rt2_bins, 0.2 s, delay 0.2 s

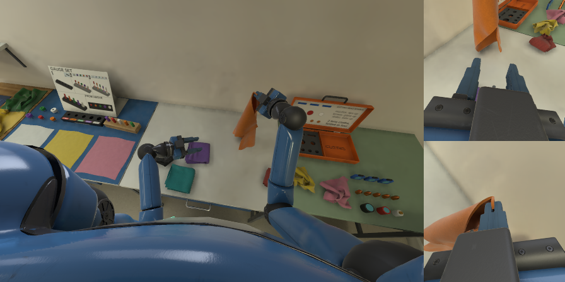R 636 -92 1225, 84 37 -40, 54 -43 72, 3. L 466 146 1039, 51 -79 -33, -86 -47 -21, 44. Base. Head 10 58. Camera 98 12 1688, 52 9 -85, 17 -98 0

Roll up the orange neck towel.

0 122 128 139 108 115 138 255 131 124 131 115 131 131 128 128 128 128 128 128
